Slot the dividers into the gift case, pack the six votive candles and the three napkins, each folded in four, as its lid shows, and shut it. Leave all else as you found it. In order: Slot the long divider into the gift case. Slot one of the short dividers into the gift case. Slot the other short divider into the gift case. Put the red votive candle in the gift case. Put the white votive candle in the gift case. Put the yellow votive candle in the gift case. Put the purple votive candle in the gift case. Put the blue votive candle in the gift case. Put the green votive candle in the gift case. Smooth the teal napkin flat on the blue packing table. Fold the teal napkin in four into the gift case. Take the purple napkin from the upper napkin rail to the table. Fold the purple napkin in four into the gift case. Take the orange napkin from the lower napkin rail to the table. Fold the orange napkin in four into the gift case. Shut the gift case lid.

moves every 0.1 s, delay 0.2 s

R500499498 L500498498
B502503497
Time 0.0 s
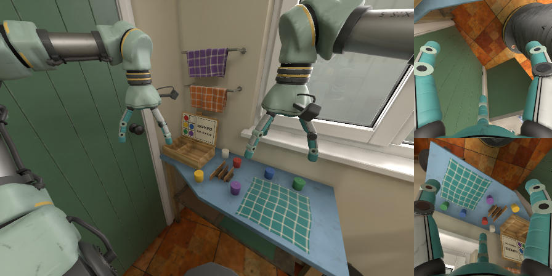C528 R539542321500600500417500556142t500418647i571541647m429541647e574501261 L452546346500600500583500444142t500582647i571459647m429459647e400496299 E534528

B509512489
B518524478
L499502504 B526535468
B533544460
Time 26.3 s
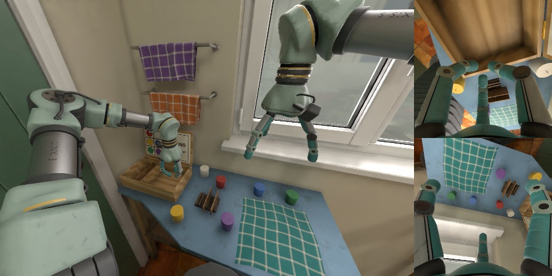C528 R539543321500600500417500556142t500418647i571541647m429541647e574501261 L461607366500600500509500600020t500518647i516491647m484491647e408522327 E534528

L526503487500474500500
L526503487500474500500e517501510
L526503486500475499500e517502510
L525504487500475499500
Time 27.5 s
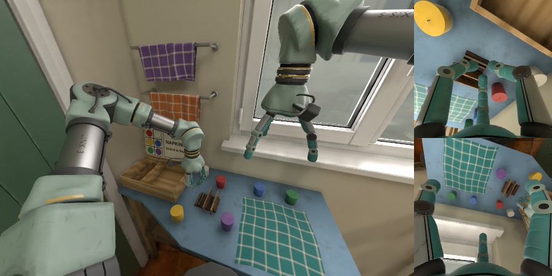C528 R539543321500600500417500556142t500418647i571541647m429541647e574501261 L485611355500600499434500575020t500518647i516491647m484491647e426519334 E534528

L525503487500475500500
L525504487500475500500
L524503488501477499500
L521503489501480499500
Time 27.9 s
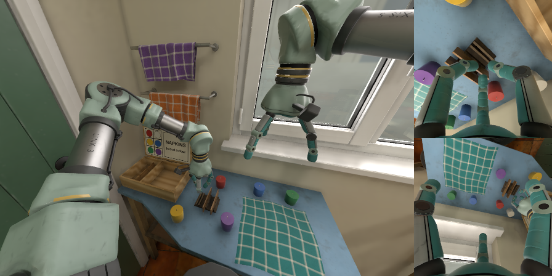C528 R539543321500600500417500556142t500418647i571541647m429541647e574501261 L492613351500600499416500554020t500518647i516491647m484491647e433519337 E534528

L516501491500485499500
L511501493500489500500
L507499495500493500500
L504499497
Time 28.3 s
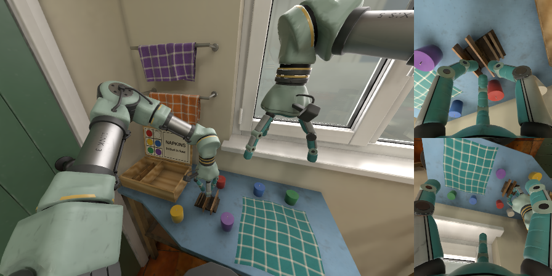C528 R539543321500600500417500556142t500418647i571541647m429541647e573501261 L497614349500600500408500538020t500518647i516491647m484491647e437519338 E534528

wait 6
L499499499
hold
hold
L500502499
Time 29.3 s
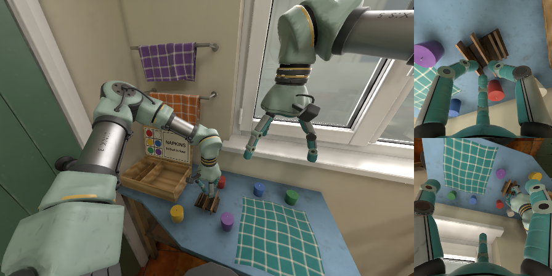C528 R539543321500600500417500556142t500418647i571541647m429541647e574501261 L499615348500600500406500534020t500518647i516491647m484491647e439519338 E534528

L500506499
L500512499
L500516498
L500517498
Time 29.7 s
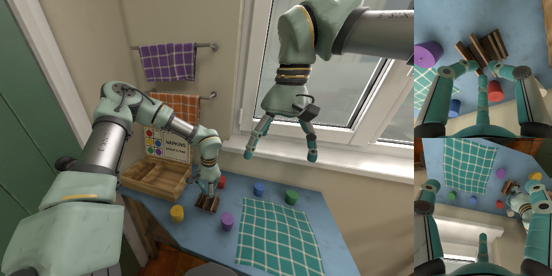C528 R539543321500600500417500556142t500418647i571541647m429541647e574501261 L499616348500600500406501534020t500518647i516491647m484491647e439520339 E534528

L500516498
L500514498
L500512498
L500510499
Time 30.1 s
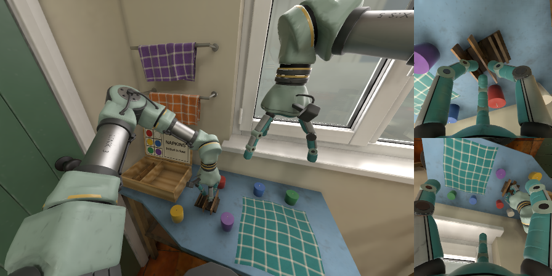C528 R539543321500600500417500556142t500418647i571541647m429541647e574501261 L498621348500600499406500534020t500518647i516491647m484491647e440523340 E534528

L500508498
hold
hold
hold
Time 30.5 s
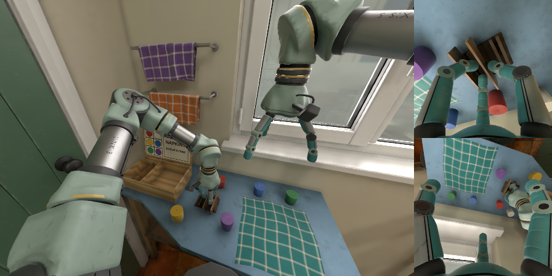C528 R539543321500600500417500556142t500418647i571541647m429541647e574501261 L498625348500600500406500534020t500518647i516491647m484491647e441525341 E534528

hold
Lt500499500i499500500
Lt500495498i495503498m505503498
Lt500496500i497502500m503502500
Lt500495498i494503497m506504497
Lt500489495i486508492m514508492
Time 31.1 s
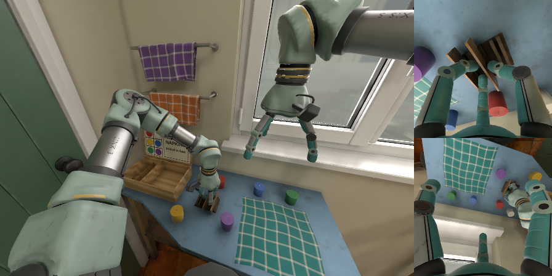C528 R539543321500600500417500556142t500418647i571541647m429541647e574501261 L498625348500600500406500534015t500516646i513492646m486492646e441525341 E534528

Lt500498499i497501499m503502499
Lt500493497i493505496m507505496
Lt500484491i485510489m515510489
Lt500478486i476515480m524515480
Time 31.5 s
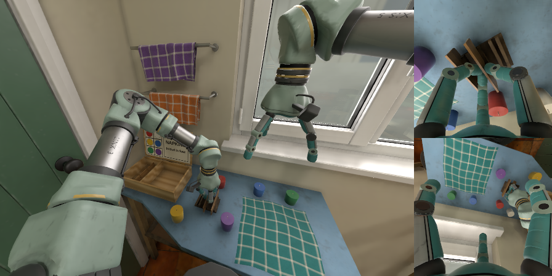C528 R539543321500600500417500556142t500418647i571541647m429541647e574501261 L498625348500600500406500534004t500512645i507495643m493495644e441525341 E534528

L500498499t500478485i476515479m524515479
Lt500477485i476515478m525515478
L499499499
L499499499
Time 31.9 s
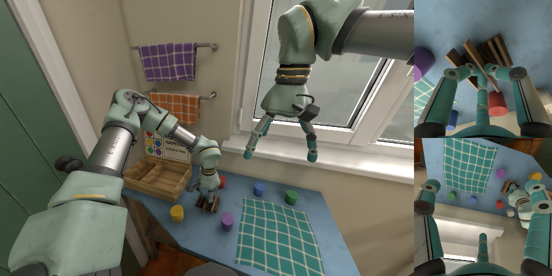C528 R539543321500600500417500556142t500418647i571541647m429541647e574501261 L498625348500600500406500534000t500510644i505496642m495496642e441525341 E534528

hold
hold
hold
L500497499
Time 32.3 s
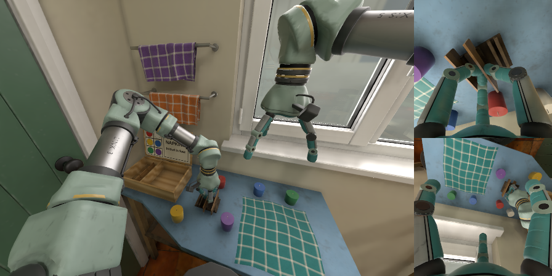C528 R539543321500600500417500556142t500418647i571541647m429541647e574501261 L498625348500600500406500534000t500510644i505496642m495496642e441525341 E534528

L500496499
L500494499
L500493499
L500491498
L500489498
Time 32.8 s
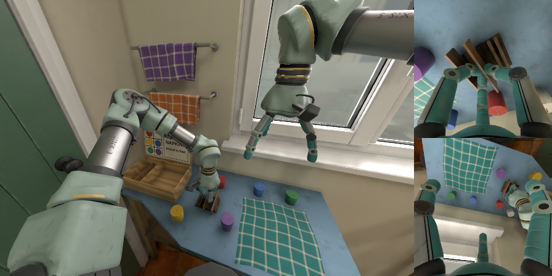C528 R539543321500600500417500556142t500418647i571541647m429541647e574501261 L498624348500600500406500534000t500510644i505496642m495496642e441524340 E534528

L500487498
L500485499
L500486499
L501487499
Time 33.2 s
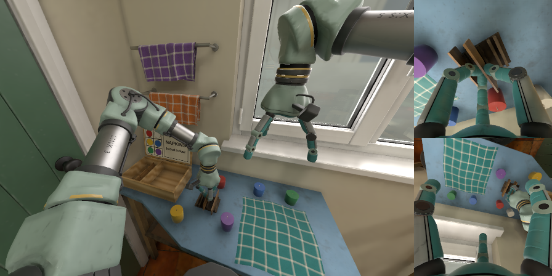C528 R539543321500600500417500556142t500418647i571541647m429541647e574501261 L498621348500600500406500534000t500510644i505496642m495496642e440522340 E534528

hold
hold
hold
L500498499
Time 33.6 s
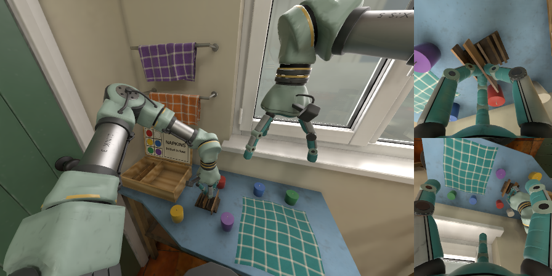C528 R539543321500600500417500556142t500418647i571541647m429541647e574501261 L498618348500600500406501534000t500510644i505496642m495496642e440521339 E534528

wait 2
L499495499
L497490500500498500500e496500499
L495482501500496500500e491496496
L492476503500494500500e487493494
L486472506500491500500e482491492
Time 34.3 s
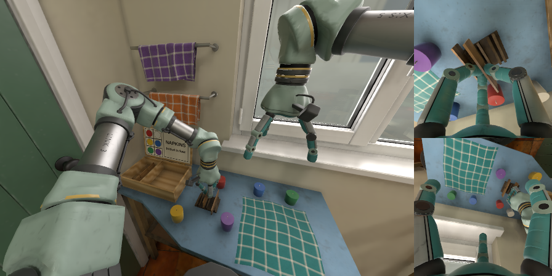C528 R539543321500600500417500556142t500418647i571541647m429541647e573501261 L498617348500600500406500533000t500510644i505496642m495496642e438520338 E534528

L481471510500487500500e478491490
L473476513500483500500e473495490
L467482517500480500500e470499490
L461489520500478500500e468504491
